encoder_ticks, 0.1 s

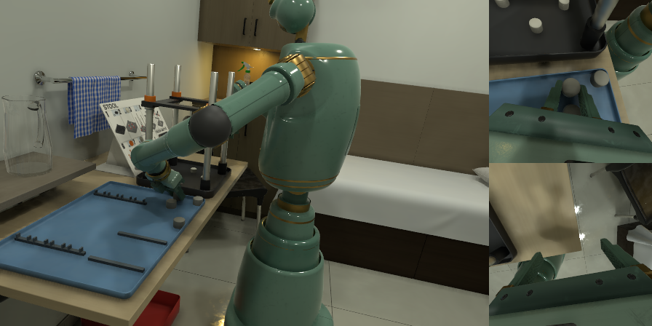R joints 7 45 1 131 160 163 137, 330 -347 899, 0 0 -100, 0 -100 0, 110. L joints 58 58 -84 92 -87 68 -113, 384 226 792, -22 -60 -77, -94 34 0, 31. Torso joints 330. Base. Camera 24 1171 1231, 15 -94 -29, -98 -19 11
2125,2559,2061,3539,3865,3903,3612,110,2706,2705,1091,3097,1061,2825,764,31,330,0,0,2048

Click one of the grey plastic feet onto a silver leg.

2124,2558,2061,3539,3865,3903,3611,110,2735,2730,1098,3144,1054,2851,793,1,330,0,0,2048
